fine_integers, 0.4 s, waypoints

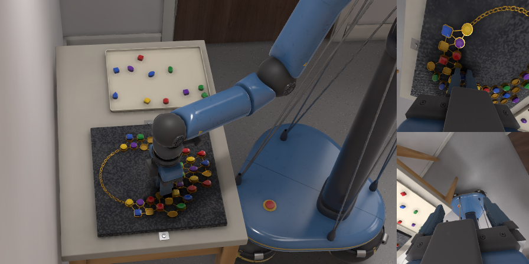R 530 9 141, 0 0 -100, 0 -100 0, 94. L 287 622 31, 0 0 -100, 76 -65 0, 15. Base. Camera -69 1438 1387, 21 -58 -79, -90 -44 9
53046,871,14122,-31391,0,-12,9400,28722,62191,3101,-28547,-13095,-22,1485,0,0,0

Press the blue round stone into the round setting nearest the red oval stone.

53167,1104,14118,-31418,0,4,9400,28693,62214,3170,-28581,-13105,-30,2981,8,12,-2
